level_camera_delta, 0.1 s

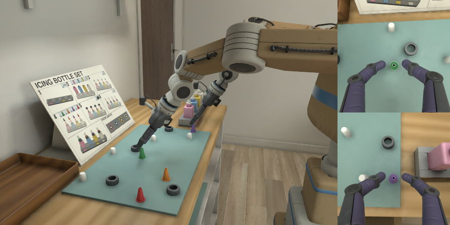R 103 364 1041, -52 84 17, 30 0 95, 31, tips 0 -24 146, 0 24 147. L -88 365 810, -52 84 16, 30 0 96, 31, tips 0 24 146, 0 -24 146. Base. Camera 425, 0 30 95, 100 0 0

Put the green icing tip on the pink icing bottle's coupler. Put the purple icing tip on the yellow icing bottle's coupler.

R502517500499499500485t500511500i500489500 L501516500500500500485t500489500i500511500
